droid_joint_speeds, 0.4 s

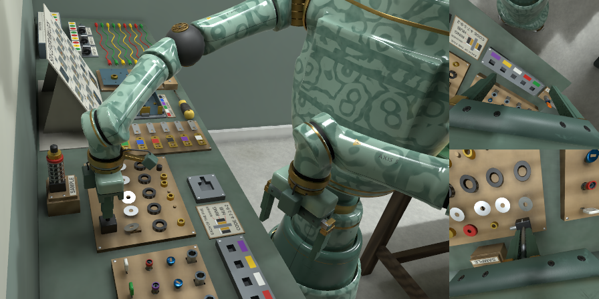R joints 74 22 -84 48 103 -90 76, 594 -232 58, 0 -1 -100, 37 93 -1, 9. L joints 85 29 -96 109 109 -99 111, 407 91 145, 0 0 -100, 1 100 0, 110. Torso joints 379. Base. Camera 935 341 688, -64 -53 -56, -71 69 15

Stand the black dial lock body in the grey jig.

[0.09, 0.19, 0.00, 0.40, 0.09, -0.18, 0.27, 1.00, 0.00, 0.00, 0.00, 0.00, 0.00, 0.00, 0.00, 0.00, 0.000, 0.000, 0.000, 0.000]
